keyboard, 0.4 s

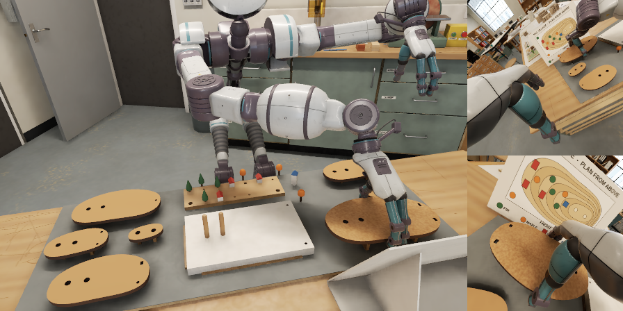R 329 554 595, 1 100 0, 14 -1 -99, 119, tips 23 -25 145, 30 140 148, 6 139 150. L 544 353 989, 0 100 0, -15 0 99, 119, tips 21 14 152, 30 -130 154, 6 -130 154. Base. Camera 1393, -3 51 86, 100 6 0

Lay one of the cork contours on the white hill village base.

R> a83 r42 w1 thumb -1 -1 -1 index 0 -1 0 middle 0 -2 0
